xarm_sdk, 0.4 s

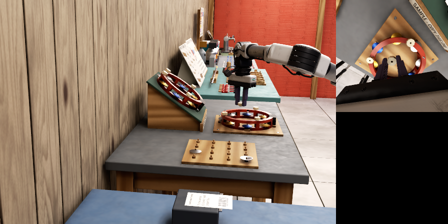R 682 -113 116, 0 0 -100, 78 -62 0, 24. Base. Camera 844 1645 490, 8 -97 -23, -100 -9 1
arm.set_servo_cartesian([682.2, -113.3, 115.9, 179.8, 0.0, 51.3])
arm.set_gripper_position(183)
base.move(0.0, 0.0, 0.0)

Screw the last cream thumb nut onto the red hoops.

arm.set_servo_cartesian([720.3, -180.7, 115.6, 179.4, 0.4, 69.7])
arm.set_gripper_position(0)
base.move(0.1, 0.0, 0.0)
